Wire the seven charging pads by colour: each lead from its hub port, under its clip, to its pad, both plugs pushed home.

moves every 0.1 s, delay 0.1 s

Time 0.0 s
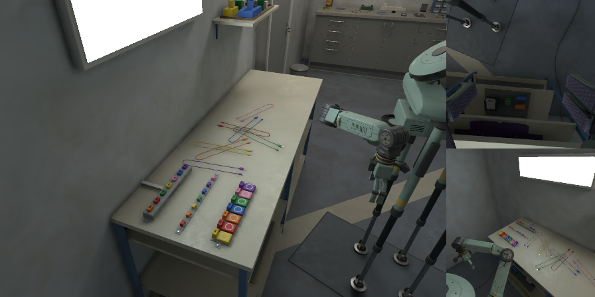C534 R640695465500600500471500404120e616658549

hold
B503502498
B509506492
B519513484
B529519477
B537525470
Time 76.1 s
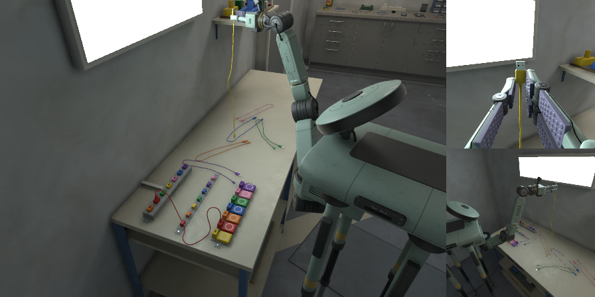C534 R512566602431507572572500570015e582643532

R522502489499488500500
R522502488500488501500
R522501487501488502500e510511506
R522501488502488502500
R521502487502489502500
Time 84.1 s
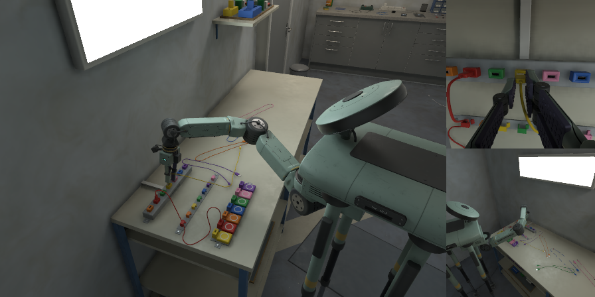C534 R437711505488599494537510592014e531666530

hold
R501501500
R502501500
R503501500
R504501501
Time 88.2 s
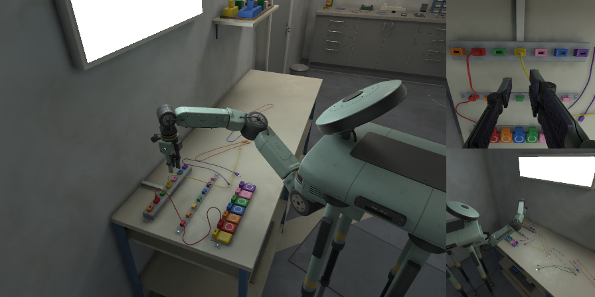C534 R444693503500600501537500593027e528656523

hold
hold
R508504499499495500494
R518509498499490500500
R527514498500486500500
R532517497500483500500
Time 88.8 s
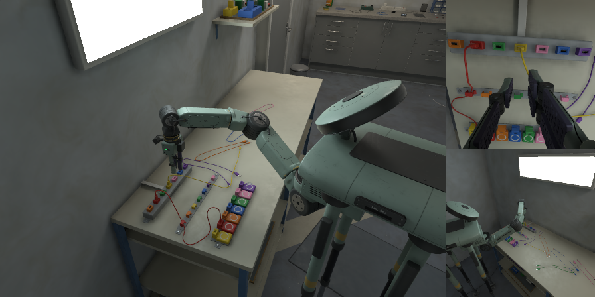C534 R447695502500600500531500595021e532657525

R534519496500481500500
R535519496500480500500
R535518497500480500500
R533518497499481499500
R527514497499485499500
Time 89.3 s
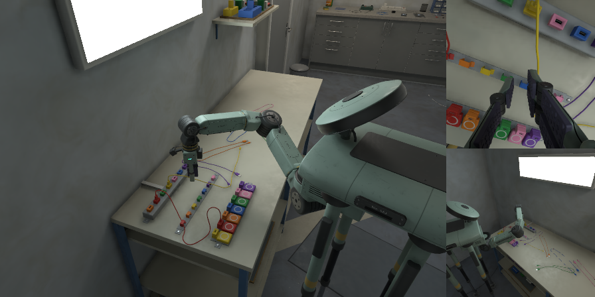C534 R465705500499600501497499600021e547661536

R519511498499489499500
R510505499
R503502500500498499500
hold
R500500500
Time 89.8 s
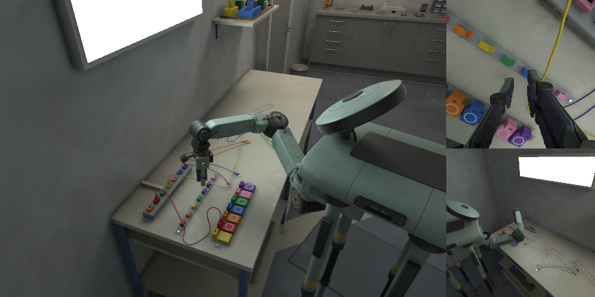C534 R474710500500600500480500598021e553665540

R500499501
R496497509
R491494517
R488495522
R487499522
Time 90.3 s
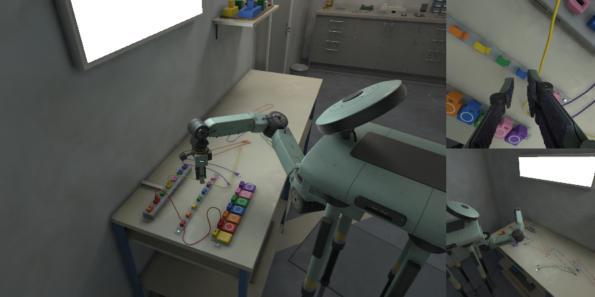C534 R472708503500600500479500598021e553665540

R491509514
R496518506
R499521501
R500519501
R500510500
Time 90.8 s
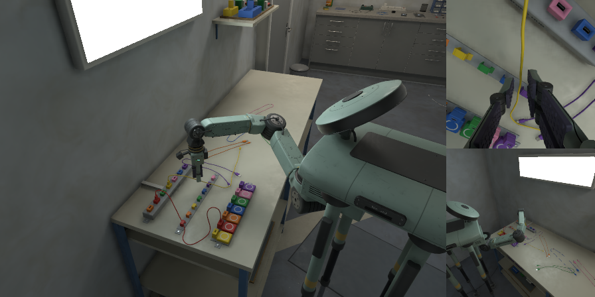C534 R468714510500600500479500598021e552668541

R500504500
hold
R500500500500500500479
hold
hold
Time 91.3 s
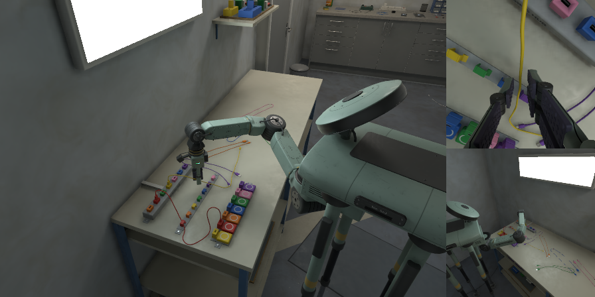C534 R468717510500600500480500598019e552670541

hold
hold
hold
hold
hold
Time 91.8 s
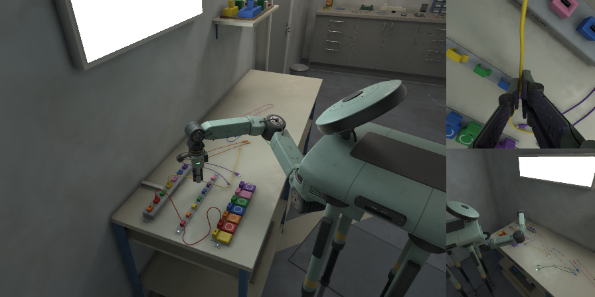C534 R468717510500600500480500598002e552670541

hold
hold
R498496490500508500500
R496493479500516500500
R496494469501522500500
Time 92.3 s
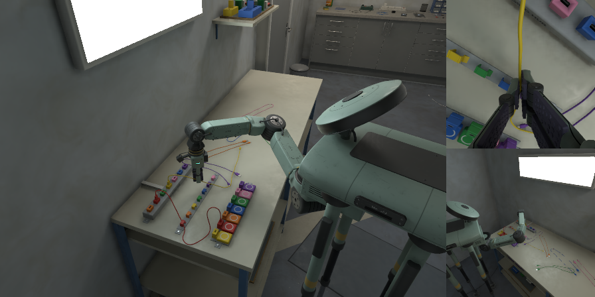C534 R468716508500600500484500599002e551669541

R497498463500526500500
R496500461499527501500
R495502464499526500500e482499492
R488507479500519500500e477513495
R482514494500511500500e479517497
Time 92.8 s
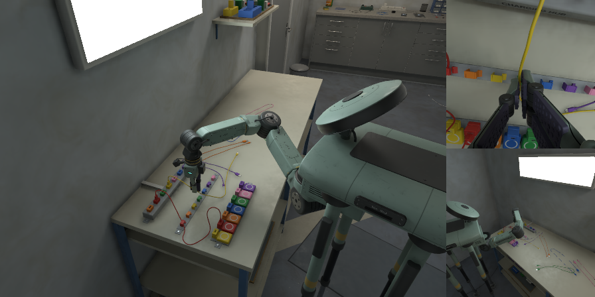C534 R466715490500600500529500596002e543663535

R484519502
R491520502500502500500
R495517498500505501500
R495512493500509501500
R494506488500513500500
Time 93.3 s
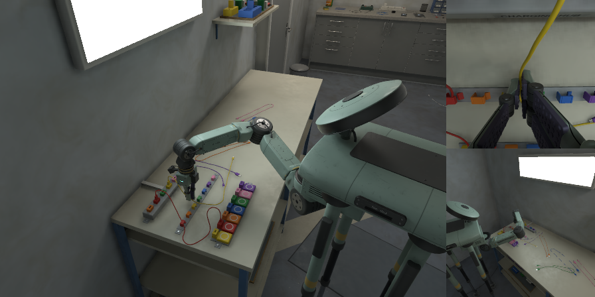C534 R459724488500600500541500591002e537670535

R493501485500515500500
R495496488500512500500
R497493493500509500500
R497492496500507500500
R498492496500505500516
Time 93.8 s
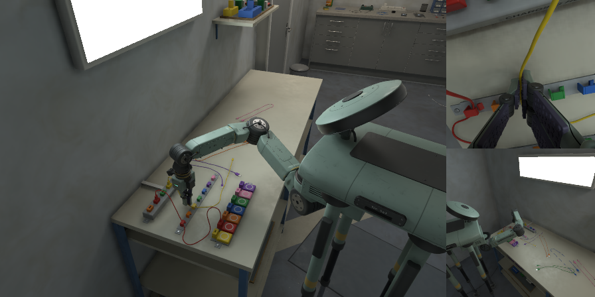C534 R456724482500600500560500580002e532667531

R499494497
hold
hold
hold
hold
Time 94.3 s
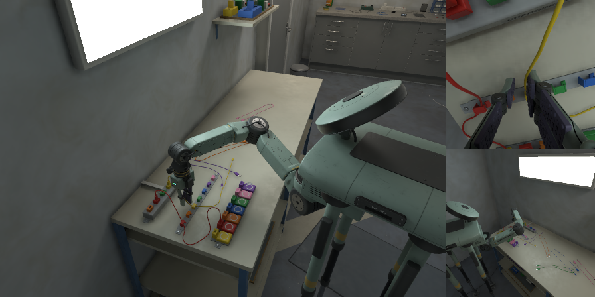C534 R456721481500600500564500577018e532666530

R500500500500500500504
R500497501500496500500
R501491502500491500513
R501483503500488500500
R502476504500488500513
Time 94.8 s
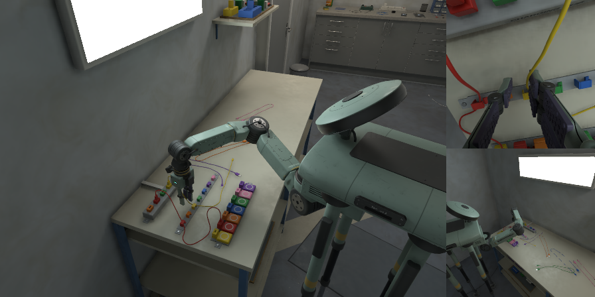C534 R456719482500600500557500582029e532666530

R502474504500487500500
R502477504500488500500
R501487502500493500500
R500496501
hold
